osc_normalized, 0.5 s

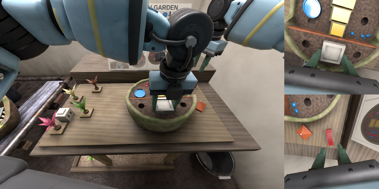R 679 -185 146, 0 -2 -100, 85 52 -1, 36. L 443 -31 123, -1 0 -100, 19 -98 -1, 57. Base. Head 9 46. Camera 238 12 379, 68 11 -72, 16 -99 0

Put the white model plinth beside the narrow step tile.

[0.000, 0.000, 0.000, 0.000, 0.000, 0.000, 0.35, 0.000, 0.001, -0.018, -0.004, 0.010, 0.000, -0.22, 0.000, 0.000, 0.000, 0.000, 0.000]
